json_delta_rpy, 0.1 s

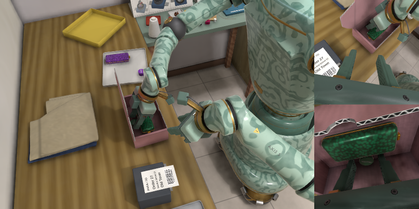R 647 -10 30, 43 0 -90, -2 100 -1, 44. L 546 168 192, 39 -55 -74, -82 -57 0, 40. Base. Camera 691 593 824, -14 -63 -77, -96 28 -6

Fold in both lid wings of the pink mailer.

{"right": {"position": {"x": -9.8, "y": 0.1, "z": 16.3}, "rotation": {"roll": 0.4, "pitch": 0.3, "yaw": 2.0}}}
